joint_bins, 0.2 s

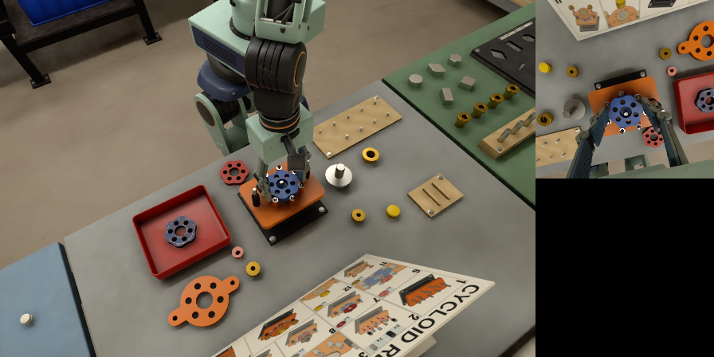R joints 11 26 -34 126 31 33 -54, 329 -252 104, 5 -1 -100, -26 -96 -1, 69. Torso joints 422. Base. Camera 566 -515 682, -39 36 -85, 73 69 -4

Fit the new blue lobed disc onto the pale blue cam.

128 135 127 119 125 142 133 110 128 128 128 128
